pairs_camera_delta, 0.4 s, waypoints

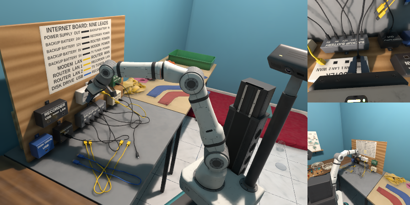R -329 -16 1049, -57 60 56, -40 40 -83, 11. Base. Camera 1457, 10 -88 -47

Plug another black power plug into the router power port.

position x=+0 y=-1 z=+0 grip=+14 | base forward=+0 left=+0 turn_left=+0.0
